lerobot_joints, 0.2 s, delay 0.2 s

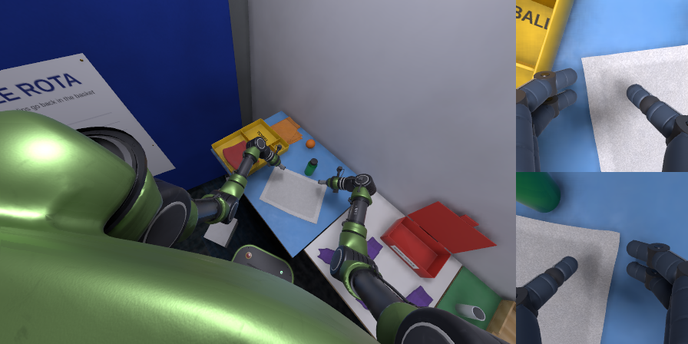R joints 3 15 72 -132 83 -121, 625 -149 81, 38 14 -91, 26 -97 -4, 48, tips 0 -33 145, 12 32 147, -12 32 146. L joints 4 16 72 48 -83 60, 627 151 80, 38 -14 -91, -25 -97 5, 48, tips 0 33 146, 12 -32 147, -12 -32 147. Torso joints 725. Base. Camera 95 28 933, 45 21 -87, 42 -91 0
{"right_j1.pos": 3.3, "right_j2.pos": 15.3, "right_j3.pos": 72.4, "right_j4.pos": -132.5, "right_j5.pos": 83.3, "right_j6.pos": -120.6, "right_grip.pos": 38, "right_thumb_x.pos": 0.0, "right_thumb_y.pos": -32.8, "right_thumb_z.pos": 145.3, "right_index_x.pos": 11.5, "right_index_y.pos": 31.9, "right_index_z.pos": 146.6, "right_middle_x.pos": -11.5, "right_middle_y.pos": 31.8, "right_middle_z.pos": 146.4, "left_j1.pos": 3.6, "left_j2.pos": 15.5, "left_j3.pos": 71.9, "left_j4.pos": 47.9, "left_j5.pos": -83.1, "left_j6.pos": 59.6, "left_grip.pos": 38, "left_thumb_x.pos": 0.0, "left_thumb_y.pos": 33.3, "left_thumb_z.pos": 145.7, "left_index_x.pos": 11.5, "left_index_y.pos": -32.1, "left_index_z.pos": 146.5, "left_middle_x.pos": -11.5, "left_middle_y.pos": -32.4, "left_middle_z.pos": 147.1, "t1.pos": 724.7, "forward.pos": 0.0, "left.pos": 0.0, "turn_left.pos": 0.0}

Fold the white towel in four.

{"right_j1.pos": 3.3, "right_j2.pos": 11.1, "right_j3.pos": 76.8, "right_j4.pos": -129.3, "right_j5.pos": 74.8, "right_j6.pos": -116.6, "right_grip.pos": 39, "right_thumb_x.pos": 0.0, "right_thumb_y.pos": -33.8, "right_thumb_z.pos": 145.3, "right_index_x.pos": 11.5, "right_index_y.pos": 32.6, "right_index_z.pos": 146.8, "right_middle_x.pos": -11.5, "right_middle_y.pos": 32.3, "right_middle_z.pos": 146.5, "left_j1.pos": 3.4, "left_j2.pos": 15.4, "left_j3.pos": 72.4, "left_j4.pos": 47.3, "left_j5.pos": -84.0, "left_j6.pos": 58.9, "left_grip.pos": 40, "left_thumb_x.pos": 0.0, "left_thumb_y.pos": 34.3, "left_thumb_z.pos": 145.7, "left_index_x.pos": 11.5, "left_index_y.pos": -33.1, "left_index_z.pos": 146.5, "left_middle_x.pos": -11.5, "left_middle_y.pos": -32.8, "left_middle_z.pos": 146.9, "t1.pos": 724.7, "forward.pos": -0.1, "left.pos": -0.1, "turn_left.pos": 0.0}
